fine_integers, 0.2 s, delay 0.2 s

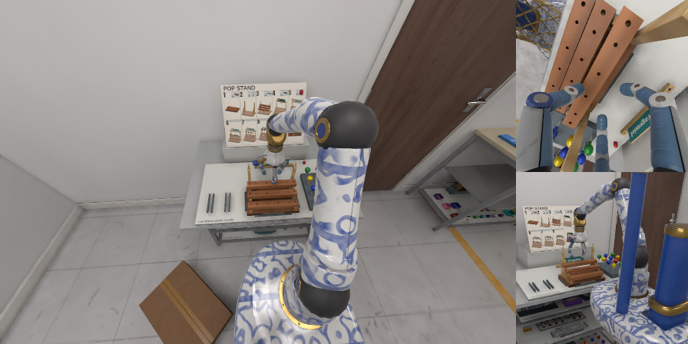R 498 47 137, -9 1 -100, 100 -1 -9, 60, tips 0 -38 147, 33 19 147, -33 19 147. Base. Camera 16 146 738, 64 -4 -76, -7 -100 0
49843,4736,13674,-21784,-21635,832,6035,0,-3797,14687,3315,1929,14676,-3303,1919,14671,0,0,0

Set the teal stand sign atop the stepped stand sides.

58349,2792,12794,-21971,-21992,326,5980,0,-3850,14709,3344,1873,14686,-3325,1959,14698,6,-3,0
